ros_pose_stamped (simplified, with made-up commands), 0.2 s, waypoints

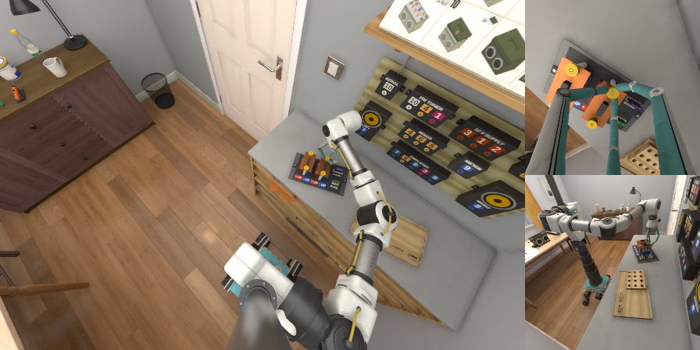R 657 101 91, 0 0 -100, 36 -93 0, 17, tips 0 -14 198, 15 4 199, -10 10 199. Base. Camera 51 34 1044, 31 26 -92, 63 -77 0
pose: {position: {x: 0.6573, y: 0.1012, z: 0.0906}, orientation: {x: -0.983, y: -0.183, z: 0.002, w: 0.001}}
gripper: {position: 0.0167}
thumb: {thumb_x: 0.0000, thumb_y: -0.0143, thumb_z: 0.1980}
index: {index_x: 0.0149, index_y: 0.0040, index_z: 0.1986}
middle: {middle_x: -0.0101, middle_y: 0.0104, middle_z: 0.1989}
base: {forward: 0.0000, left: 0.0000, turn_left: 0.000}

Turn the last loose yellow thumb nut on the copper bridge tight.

pose: {position: {x: 0.6577, y: 0.1010, z: 0.0895}, orientation: {x: -0.983, y: -0.182, z: 0.002, w: 0.001}}
gripper: {position: 0.0020}
thumb: {thumb_x: 0.0000, thumb_y: -0.0063, thumb_z: 0.1960}
index: {index_x: 0.0009, index_y: 0.0021, index_z: 0.1946}
middle: {middle_x: -0.0011, middle_y: -0.0007, middle_z: 0.1949}
base: {forward: 0.0000, left: -0.0001, turn_left: 0.000}
